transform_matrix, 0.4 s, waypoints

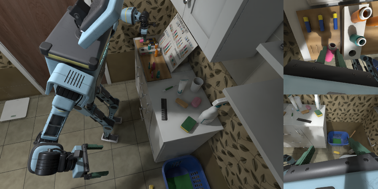R 240 -516 254, 75 26 -61, 47 -86 21, 110. L 307 547 80, 5 -1 -100, 1 -100 1, 27. Base. Camera 416 -622 974, -6 54 -84, 99 13 1
right matrix: 0.468 0.465 0.751 0.240 0.441 -0.860 0.257 -0.516 0.766 0.211 -0.608 0.254; gripper: 0.110
left matrix: 0.999 0.010 0.053 0.307 0.010 -1.000 -0.006 0.547 0.052 0.006 -0.999 0.080; gripper: 0.027
base: 0.000 0.000 0.000

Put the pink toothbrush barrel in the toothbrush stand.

right matrix: 0.468 0.465 0.751 0.240 0.441 -0.860 0.258 -0.516 0.766 0.211 -0.608 0.254
left matrix: 0.852 -0.323 0.412 0.307 -0.290 -0.946 -0.143 0.517 0.436 0.003 -0.900 0.099; gripper: 0.000
